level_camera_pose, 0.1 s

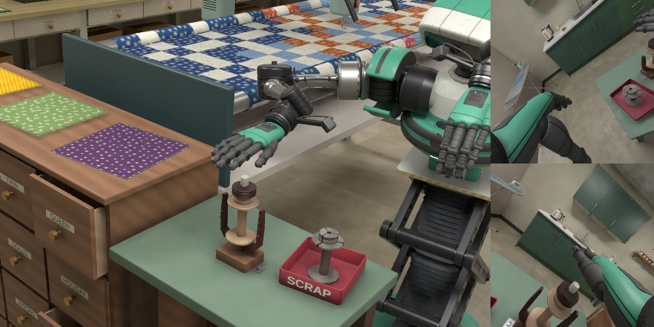R 41 585 1149, -29 88 -37, -53 -47 -71, 30, tips 56 104 74, 27 144 97, 4 154 102, -17 144 98, -40 123 85. L 420 472 1066, 0 100 0, 56 0 83, 96, tips 15 12 123, 21 -106 124, 4 -106 125, -13 -107 122, -28 -104 102. Base. Camera 780, 2 43 90, 100 -6 0
R510646537471588463447453429030t500500500i500500500m500500500r500500500l500500500 L605618517500600500556500583096t500500500i500500500m500500500r500500500l500500500 B500500500

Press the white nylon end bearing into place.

R513643541471588463447453429030
